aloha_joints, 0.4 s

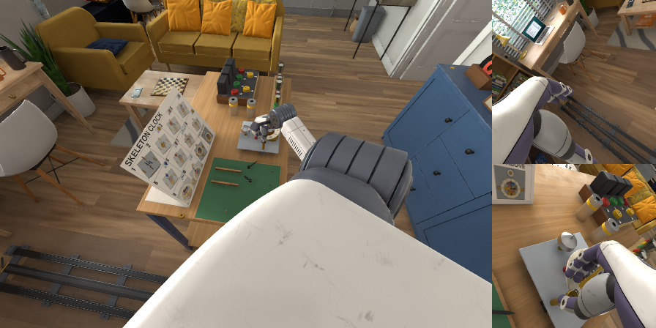R joints -13 30 32 100 30 -65 6, 411 -564 107, 0 0 -100, 89 -45 0, 27, tips 18 23 125, 24 65 125, 7 66 125, -10 40 66, -21 39 59. L joints 95 43 -68 113 68 -97 64, 540 151 492, 0 0 -100, -100 0 0, 96, tips 15 12 123, 21 -106 124, 4 -106 125, -13 -107 122, -28 -104 102. Torso joints 837. Base. Head -52 55. Camera 95 -56 738, 36 -45 -82, -78 -62 0
[1.651, 0.750, -1.188, 1.968, 1.188, -1.702, 1.114, 1.00, 0.015, 0.012, 0.123, 0.021, -0.106, 0.124, 0.004, -0.106, 0.125, -0.013, -0.107, 0.122, -0.028, -0.104, 0.102, -0.227, 0.522, 0.553, 1.745, 0.517, -1.140, 0.100, 0.28, 0.018, 0.023, 0.125, 0.024, 0.065, 0.125, 0.007, 0.066, 0.125, -0.010, 0.040, 0.066, -0.021, 0.039, 0.059, 0.837, 0.000, 0.000, 0.000, -0.901, 0.959]

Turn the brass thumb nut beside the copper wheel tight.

[1.653, 0.746, -1.189, 1.967, 1.188, -1.704, 1.117, 1.00, 0.015, 0.012, 0.123, 0.021, -0.106, 0.124, 0.004, -0.106, 0.125, -0.013, -0.107, 0.122, -0.028, -0.104, 0.102, -0.173, 0.560, 0.538, 1.659, 0.537, -1.123, 0.075, 0.22, 0.016, 0.029, 0.124, 0.024, 0.065, 0.125, 0.007, 0.066, 0.125, -0.010, 0.040, 0.066, -0.022, 0.040, 0.059, 0.837, 0.000, 0.000, 0.000, -0.901, 0.959]
